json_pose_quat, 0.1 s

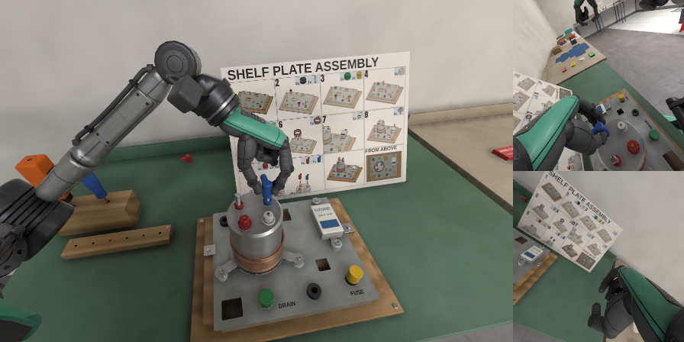R 428 -332 337, 0 0 -100, 94 34 0, 10, tips 18 29 107, 17 65 108, 6 44 74, -10 40 66, -22 39 59. L 396 89 225, -23 -9 -97, -39 92 0, 11, tips 15 -34 124, 23 -60 125, 6 -59 125, -10 -43 56, -22 -42 51. Base. Head 16 34. Camera 145 24 492, 71 23 -66, 27 -96 -4
{"right": {"position": [0.428, -0.332, 0.337], "rotation": [0.001, 0.573, 0.820, 0.002], "gripper": 0.010, "thumb": [0.018, 0.029, 0.107], "index": [0.017, 0.065, 0.108], "middle": [0.006, 0.044, 0.074], "ring": [-0.010, 0.040, 0.066], "little": [-0.022, 0.039, 0.059]}, "left": {"position": [0.396, 0.089, 0.225], "rotation": [0.120, 0.196, -0.973, 0.023], "gripper": 0.011, "thumb": [0.015, -0.034, 0.124], "index": [0.023, -0.060, 0.125], "middle": [0.006, -0.059, 0.125], "ring": [-0.010, -0.043, 0.056], "little": [-0.022, -0.042, 0.051]}, "base": [0.000, 0.000, 0.000], "head": [0.280, 0.595]}

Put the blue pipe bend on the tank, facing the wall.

{"right": {"gripper": 0.011, "little": [-0.021, 0.040, 0.059]}, "left": {"gripper": 0.000, "thumb": [0.015, -0.040, 0.122], "index": [0.023, -0.057, 0.124], "middle": [0.006, -0.054, 0.123], "little": [-0.021, -0.041, 0.052]}, "head": [0.282, 0.595]}
